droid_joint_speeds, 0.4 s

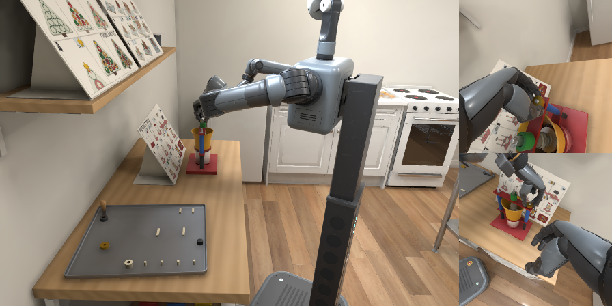R joints 24 72 -20 116 88 -73 13, 514 -255 273, -32 13 -94, 83 51 -21, 40, tips 17 18 124, 26 75 125, 6 75 124, -15 75 121. L joints 68 27 -73 88 38 -67 67, 636 -75 226, 1 0 -100, -97 26 -1, 19, tips 17 -27 123, 25 -64 125, 6 -61 124, -13 -41 58. Torso joints 840. Base. Camera -257 1271 739, 44 -81 -40, -87 -49 3

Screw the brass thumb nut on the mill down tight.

[0.00, 0.00, 0.00, 0.00, 0.00, 0.00, 0.00, 0.58, 0.000, 0.000, 0.000, 0.000, 0.000, 0.000, 0.000, 0.000, 0.000, 0.000, 0.000, 0.000, 0.00, 0.05, 0.01, 0.01, 0.10, 0.13, -0.24, 0.95, 0.000, 0.000, 0.000, 0.000, 0.000, 0.000, 0.000, 0.000, 0.000, 0.000, -0.002, -0.002, 0.000, 0.000, 0.000, 0.000]
